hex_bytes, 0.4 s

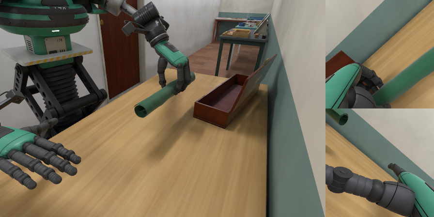R -219 306 265, 42 89 -16, 84 -45 -31, 96, tips 122 0 38, 27 144 97, 4 154 102, -18 145 97, -39 123 85. L 32 226 543, 0 100 -1, -84 0 54, 27, tips 16 -23 125, 21 -65 126, 4 -65 125, -13 -63 122, -27 -61 109. Base. Camera 1134, 1 48 88, 100 -2 0

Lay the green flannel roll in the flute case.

8008008008008008000008008008008008008008008008008008008008008008003EA6557EE7F07F9858DFB800800800800800800800800800800800800800800800800800800
